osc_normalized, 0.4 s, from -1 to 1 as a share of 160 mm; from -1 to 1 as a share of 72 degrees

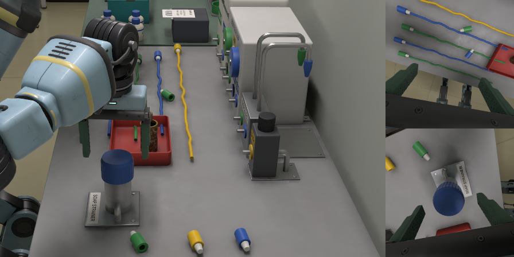R 349 -365 131, 1 0 -100, -98 20 -1, 95. L 419 149 275, -1 1 -100, 0 -100 -1, 110. Camera 296 -1369 721, 17 86 -48, 98 -17 3

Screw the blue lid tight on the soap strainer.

[-0.166, 0.207, 0.369, -0.002, 0.000, 0.120, -1.00, 0.000, -0.001, 0.000, 0.000, 0.000, 0.000, -1.00]
